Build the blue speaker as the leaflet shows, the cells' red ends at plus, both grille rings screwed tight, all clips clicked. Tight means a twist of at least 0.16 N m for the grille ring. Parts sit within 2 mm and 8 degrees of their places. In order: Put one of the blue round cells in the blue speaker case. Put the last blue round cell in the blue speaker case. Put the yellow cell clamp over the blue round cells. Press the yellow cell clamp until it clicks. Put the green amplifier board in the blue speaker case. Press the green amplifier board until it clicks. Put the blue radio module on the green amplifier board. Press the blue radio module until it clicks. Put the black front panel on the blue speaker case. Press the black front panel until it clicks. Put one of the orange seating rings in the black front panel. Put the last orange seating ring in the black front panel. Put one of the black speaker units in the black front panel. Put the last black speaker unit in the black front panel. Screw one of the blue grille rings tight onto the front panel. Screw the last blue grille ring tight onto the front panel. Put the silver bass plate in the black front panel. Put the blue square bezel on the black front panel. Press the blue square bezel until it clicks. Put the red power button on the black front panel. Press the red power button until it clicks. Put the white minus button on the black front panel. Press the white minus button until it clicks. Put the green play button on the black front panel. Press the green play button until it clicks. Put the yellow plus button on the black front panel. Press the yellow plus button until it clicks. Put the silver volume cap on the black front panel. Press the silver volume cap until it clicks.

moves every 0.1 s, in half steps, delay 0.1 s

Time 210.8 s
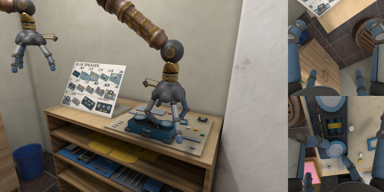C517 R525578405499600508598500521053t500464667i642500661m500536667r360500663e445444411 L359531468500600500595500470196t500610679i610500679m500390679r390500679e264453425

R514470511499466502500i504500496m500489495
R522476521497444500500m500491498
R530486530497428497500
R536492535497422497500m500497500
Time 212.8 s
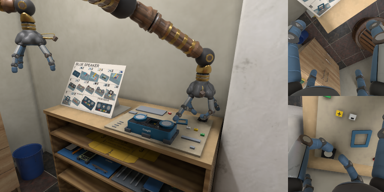C517 R568586437500600500452500588026t500477663i644500660m500523662r356500660e481466409 L359531468500600500595500470196t500610679i610500679m500390679r390500679e264453425

R501500498r493500493
Rr501500501
Rr517500513
hold
Rr516500511
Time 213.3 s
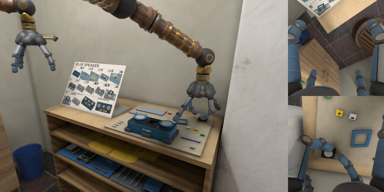C517 R569586437500600500452500588026t500477663i644500660m500523662r363500665e481466409 L359531468500600500595500470196t500610679i610500679m500390679r390500679e264453425

Rr511500507
Rr509500505
Rr508500504
hold
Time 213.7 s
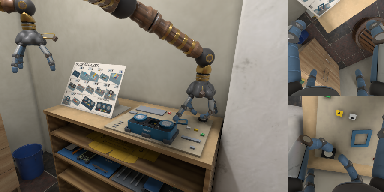C517 R569586437500600500452500588026t500477663i644500660m500523662r378500675e481466409 L359531468500600500595500470196t500610679i610500679m500390679r390500679e264453425

Rr505500502
Rr505500502
Rr505500502
Rr505500501
R503500497r505500501
R515506504500502500500
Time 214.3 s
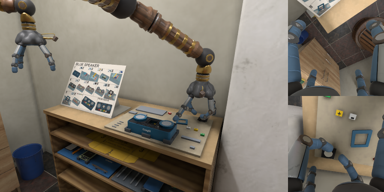C517 R569586437500600500452500588026t500477663i644500660m500523662r389500679e481466408 L359531468500600500595500470196t500610679i610500679m500390679r390500679e264453425

R528512513500504500500
R534516515502506501500
R533518514502506501500
R522518508501504498500
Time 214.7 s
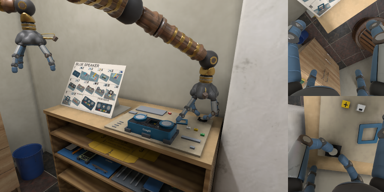C517 R576589440499600500456500590026t500477663i644500660m500523662r391500679e489473406 L359531468500600500595500470196t500610679i610500679m500390679r390500679e264453425

R507516501
R498506499
R497500497
hold
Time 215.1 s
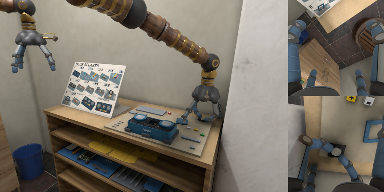C517 R576592441500600500456500590026t500477663i644500660m500523662r390500679e490475405 L359531468500600500595500470196t500610679i610500679m500390679r390500679e264453425

hold
Rt500503500i502500498m500498500r464500478
Rt500505500m500496500
hold
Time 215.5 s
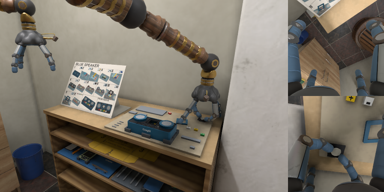C517 R576592441500600500456500590022t500479662i643500660m500521662r369499668e489475405 L359531468500600500595500470196t500610679i610500679m500390679r390500679e264453425

Rt500499500m500499500
Rt500501499m501497498r488502492
Rt500502498i499500500m501495497r494502497
Ri497500502r499502500
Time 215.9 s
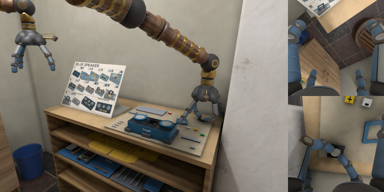C517 R576592440500600500457500590021t500480662i642500661m500521663r366498667e489475405 L359531468500600500595500470196t500610679i610500679m500390679r390500679e264453425

R497496497t500503498i497500503r501502500
R488492493t500504498i499500501m500494497r501502501
R477486487i499500501m500494496r506501504
R470482483i496500503m499495497r508501505
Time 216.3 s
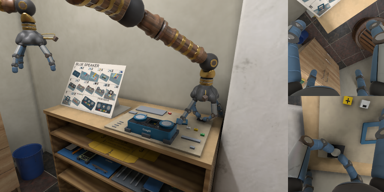C517 R574591439500600500457500590021t500480663i637500665m500521663r368500668e486472407 L360531468500600500595500470196t500610679i610500679m500390679r390500679e264453425

R475478487t500502499m499497498r504500503
R482476490i499500501r502500501
R469472490t500502498m500497498
R447470485i501500499r498500498
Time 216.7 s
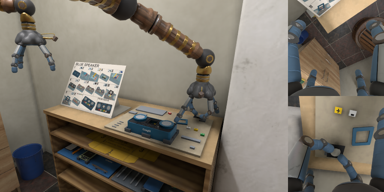C517 R567585437500600500456500590021t500480663i634500668m499521663r373500672e479466409 L359531468500600500595500470196t500610679i610500679m500390679r390500679e264453425

R423468483t500503498m501496498r500500499
R407470478m501495497r501500501
R403472477t500504498i501500499r505500503
R404472475i500500499m500494496r507500504
